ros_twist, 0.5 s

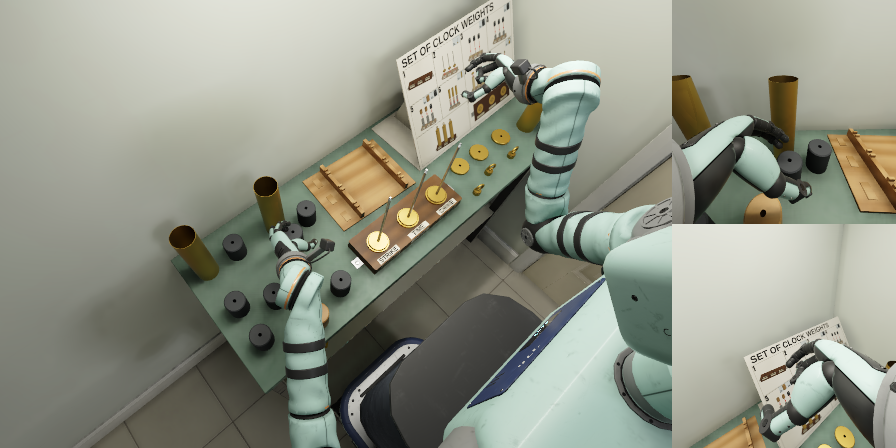R 468 -351 321, 63 44 -64, 57 -82 0, 39, tips 13 4 96, 13 74 97, 5 36 62. L 503 48 108, 22 -66 -72, -94 -33 1, 58, tips 13 -4 104, 20 -74 106, 6 -74 105. Base. Camera 186 235 866, 34 -31 -89, -65 -76 2

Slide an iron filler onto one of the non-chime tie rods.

right_twist: {linear: {x: 0.000, y: 0.000, z: 0.000}, angular: {x: 0.00, y: 0.00, z: 0.00}}
right_gripper: {position: 0.039}
right_thumb: {thumb_x: 0.000, thumb_y: 0.000, thumb_z: 0.000}
right_index: {index_x: 0.000, index_y: 0.000, index_z: 0.000}
right_middle: {middle_x: 0.000, middle_y: 0.000, middle_z: 0.000}
left_twist: {linear: {x: 0.022, y: 0.033, z: -0.014}, angular: {x: -0.01, y: -0.02, z: 0.59}}
left_gripper: {position: 0.058}
left_thumb: {thumb_x: 0.000, thumb_y: 0.000, thumb_z: 0.000}
left_index: {index_x: 0.000, index_y: 0.000, index_z: 0.000}
left_middle: {middle_x: 0.000, middle_y: 0.000, middle_z: 0.000}
cmd_vel: {linear: {x: 0.000, y: 0.000}, angular: {z: 0.000}}
